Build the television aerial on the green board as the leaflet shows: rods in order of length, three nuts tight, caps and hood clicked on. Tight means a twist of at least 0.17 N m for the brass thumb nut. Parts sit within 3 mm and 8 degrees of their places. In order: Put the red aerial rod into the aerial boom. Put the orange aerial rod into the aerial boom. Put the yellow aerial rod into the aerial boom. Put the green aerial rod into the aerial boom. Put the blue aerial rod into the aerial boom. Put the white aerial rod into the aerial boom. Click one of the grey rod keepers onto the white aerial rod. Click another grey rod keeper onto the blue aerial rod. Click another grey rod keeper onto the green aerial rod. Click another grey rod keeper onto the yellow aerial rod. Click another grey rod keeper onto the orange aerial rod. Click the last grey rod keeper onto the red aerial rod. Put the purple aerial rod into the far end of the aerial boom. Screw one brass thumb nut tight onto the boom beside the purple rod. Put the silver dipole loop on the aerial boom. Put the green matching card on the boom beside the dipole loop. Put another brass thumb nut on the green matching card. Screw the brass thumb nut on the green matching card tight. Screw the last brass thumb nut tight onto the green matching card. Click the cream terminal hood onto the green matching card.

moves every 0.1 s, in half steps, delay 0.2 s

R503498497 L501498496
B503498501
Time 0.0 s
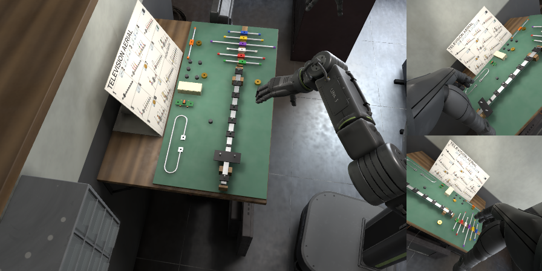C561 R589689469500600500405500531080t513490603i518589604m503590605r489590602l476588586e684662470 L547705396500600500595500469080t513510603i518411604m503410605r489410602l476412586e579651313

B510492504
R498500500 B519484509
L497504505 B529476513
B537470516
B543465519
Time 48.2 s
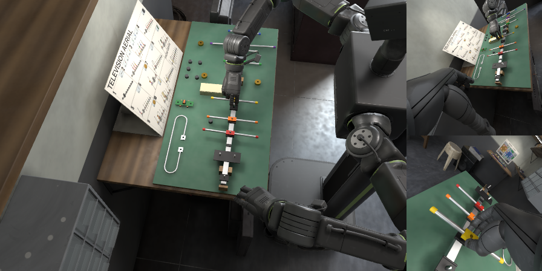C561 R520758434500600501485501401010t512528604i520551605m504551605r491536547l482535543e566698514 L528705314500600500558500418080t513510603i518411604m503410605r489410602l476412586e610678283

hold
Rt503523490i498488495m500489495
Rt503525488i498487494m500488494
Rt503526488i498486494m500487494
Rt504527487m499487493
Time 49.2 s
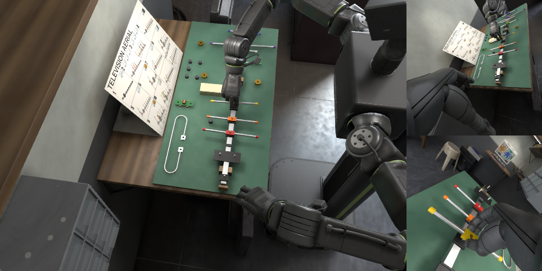C561 R520759432500600500484500401010t512528604i521550605m506551605r491536547l482535543e565698513 L528705314500600500558500418080t513510603i518411604m503410605r489410602l476412586e610678283

Rt504523490i497490496
R502500500500504500500t504521491m498489495
R504500501500512500500
R504502501500518500500
R504504501t503523491
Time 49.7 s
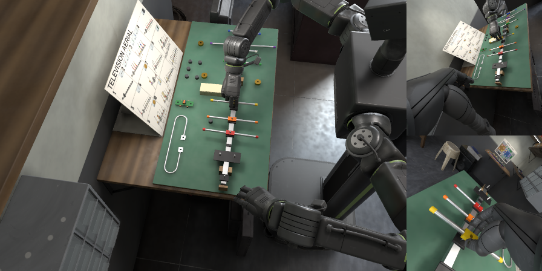C561 R520759433500600500482500402010t512528604i521550605m505551605r491536547l482535543e565698513 L528705314500600500558500418080t513510603i518411604m503410605r489410602l476412586e610678283

R504508501t503524490i497488495
R502510500
R501510502
R501508502
R502508500t504525489m500488494
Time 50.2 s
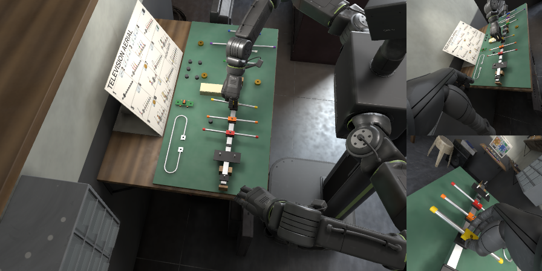C561 R520760432500600500475500403010t512528604i520550605m505551605r491536547l482535543e566697514 L528705314500600500558500418080t513510603i518411604m503410605r489410602l476412586e610678283

R502510500
R502512500
R501512502
R501512502t503520492i499490496m499490495
Rt501508498i499496499m500496499
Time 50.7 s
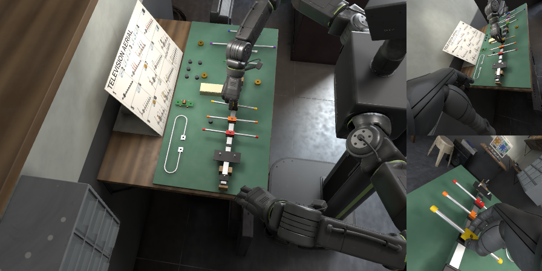C561 R520763432500600500476500403010t512528604i519550605m505551605r491536547l482535543e565699513 L528705314500600500558500418080t513510603i518411604m503410605r489410602l476412586e610678283

Rt500499500i500501500m500501500
hold
Rt500499500i500502500m500502500
Rt500498500i500502500m500503500
Ri500503500
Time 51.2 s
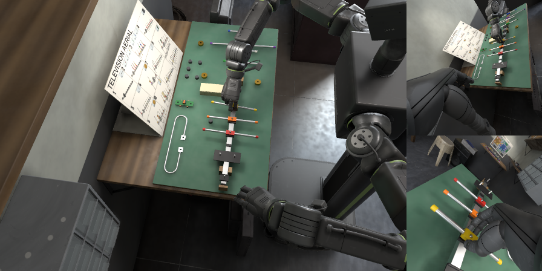C561 R520764432500600500476500403014t512525604i520552605m505552605r491536547l482535543e565699513 L528705314500600500558500418080t513510603i518411604m503410605r489410602l476412586e610678283

Ri500501500m500503500
R504500501t500499500r500500501l500500501
Ri500501500r500500503l501498502
Rr500499504l501498504
Rr500498506l500499503
